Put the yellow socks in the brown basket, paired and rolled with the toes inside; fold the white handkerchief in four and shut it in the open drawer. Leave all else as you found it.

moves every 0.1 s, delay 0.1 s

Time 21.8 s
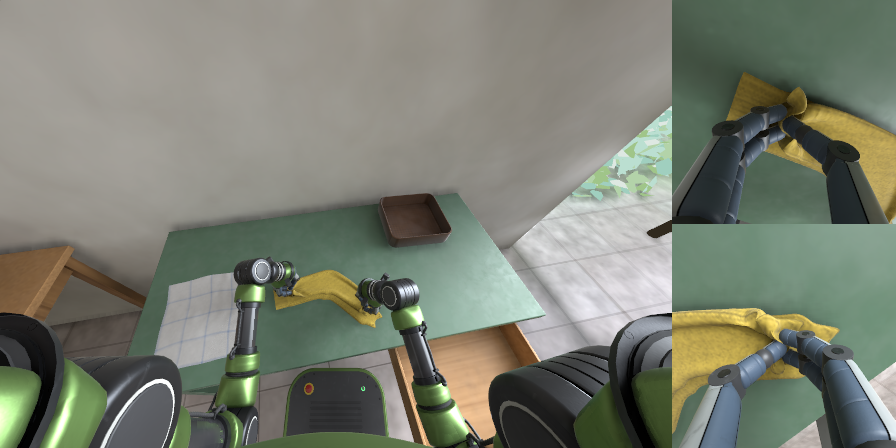C552 R528696316500600500578500437000t500494645i512504647m488504647e561654222 L458696331500600500578500562000t500506645i512494647m488496646e446656235 E500552

R500500499
R501498499t500522487i500481490m500482491 L499498498t500476486i500519489m500518490
R505490495t500510493i500492494m500493495 L495490495t500488492i500508494m500507495
R509481492t500489499i500512499m500512499 L488480493t500510499i500489499m500488500
R510473490t500481500i500527500m500523500 L476470494t500518500i500482499m500477500
R509471491t500473502i500526501m500523501 L464466497500499500500t500526501i500477500m500474500
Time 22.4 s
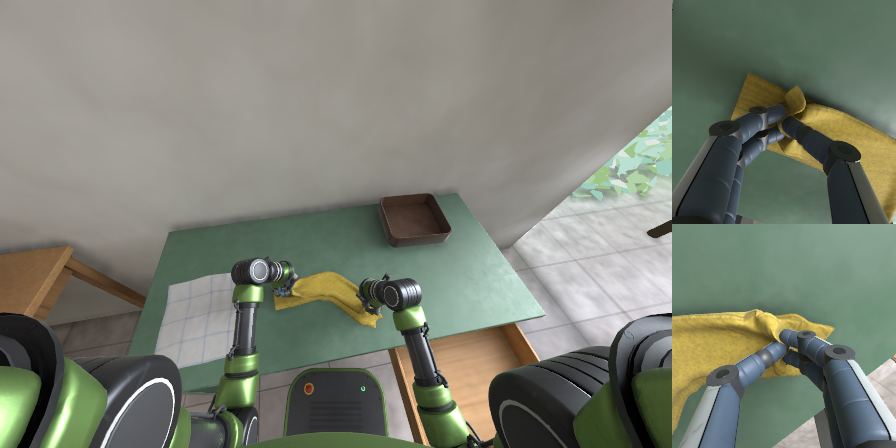C552 R530693314500600500578500437000t500490643i512508646m488508645e561654220 L455692330500600500578500562001t500509644i512491646m488491646e446656235 E500552

R505479493t500480502m500519501 L451471503500498500500t500520501i500481500m500481500
R503490496501500501500t500490500 L442479507t500510500i500490500m500491500
R501498497t500498500m500504500 L437486510500498501500t500503500
R501501497 L435489511500498501500
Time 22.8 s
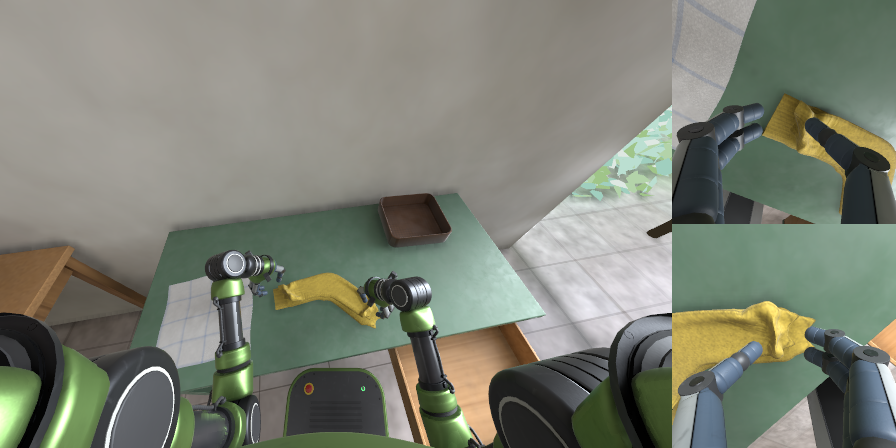C552 R531686312499600501578501437045t500468645i512530647m488530647e560653219 L439683331501600500577499564045t500532645i512470646m488469646e446657243 E500552

R500502496 L435489510500497501500
R501502496501500501500 L435489510
R501501496 L435488510500497501500
R501501496 L435489511
